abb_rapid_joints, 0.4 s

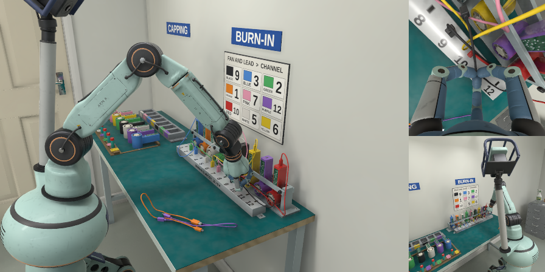R joints 30 30 101 43 33 6, 501 -215 67, 35 14 -93, 34 -94 -2, 2, tips 0 -9 133, 7 5 134, -8 5 134. Torso joints 208. Base. Camera -134 -1077 683, 45 81 -37, 87 -49 -1
MoveAbsJ [29.7,29.8,101.0,43.1,33.4,6.2], vmax, fine, tool0;
g_MoveTo 1.7;
Set_thumb [0.0,-8.5,133.0];
Set_index [7.5,4.7,134.0];
Set_middle [-7.9,4.6,133.9];
Set_torso [207.8];
Set_base [0.0,0.0,0.0];

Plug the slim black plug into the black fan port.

g_MoveTo 0.0;
Set_thumb [0.0,0.5,128.0];
Set_index [-2.7,-2.2,126.5];
Set_middle [2.4,-1.4,126.5];
